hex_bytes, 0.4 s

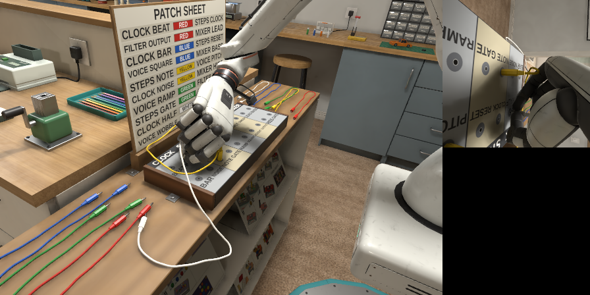R -69 372 575, -68 71 -19, 27 0 -96, 0, tips 22 54 154, 26 78 158, 9 64 89, -14 61 80, -31 59 72. Base. Camera 421, 3 51 86, 100 -6 0

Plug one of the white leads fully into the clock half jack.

7E77FD7E9800800800F6E7E36B18857C097788D7FA7F187D8047DB8748047D2885800800800
